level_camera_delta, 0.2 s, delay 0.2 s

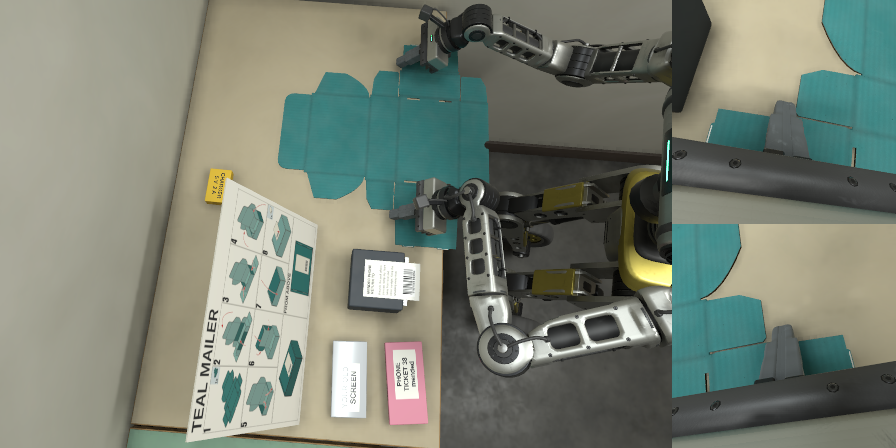R 177 995 700, -67 74 5, 8 -1 100, 0. L 147 994 302, -67 74 5, 7 0 100, 0. Base. Camera 1011, 1 96 27, 100 -1 0

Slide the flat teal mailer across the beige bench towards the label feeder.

R508479479509487497501 L485465494506503493501 B500500500
